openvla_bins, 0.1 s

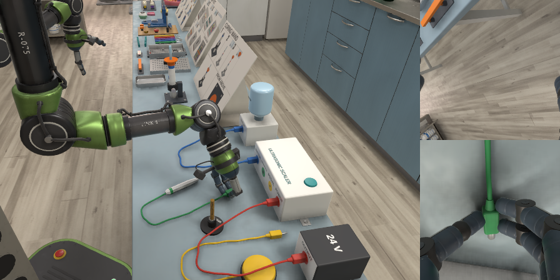R 52 141 909, 14 74 65, -55 -49 67, 10, tips 0 -13 144, 12 14 147, -12 14 146. L -487 -342 1348, 21 37 90, -40 88 -27, 126, tips 0 75 145, 12 -74 147, -12 -74 147. Base. Camera 664, 1 -81 -58

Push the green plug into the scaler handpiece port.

132 118 125 128 132 132 0 128 128 128 128 128 128 128 128 128 128 128 128 128 128 128 255 128 128 128 128 128 128 128 128 128 128 128 128
